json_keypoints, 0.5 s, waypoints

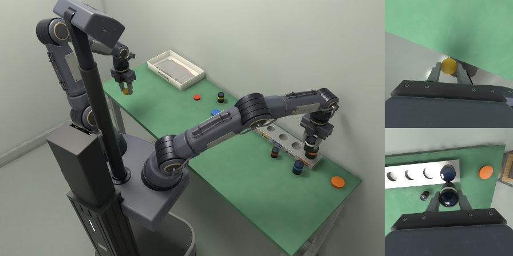R 448 -608 992, 0 0 -100, -30 -95 0, 41. L 349 256 982, 0 1 -100, 0 -100 -1, 38. Base. Camera -549 -680 2002, 59 37 -72, 52 -86 -2
{"right": {"points": [448.3, -607.4, 1112.1, 457.5, -578.6, 992.0, 439.1, -637.1, 992.2]}, "left": {"points": [349.2, 255.0, 1101.5, 349.5, 226.8, 981.3, 349.5, 284.9, 981.7]}, "base": [0.0, 0.0, 0.000]}

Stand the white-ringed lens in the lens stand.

{"right": {"points": [501.6, -554.8, 1102.0, 509.4, -530.5, 982.0, 494.1, -579.7, 982.1]}, "left": {"points": [349.2, 255.5, 1101.5, 349.5, 232.0, 981.3, 349.5, 280.5, 981.6]}, "base": [0.0, -0.2, 0.000]}
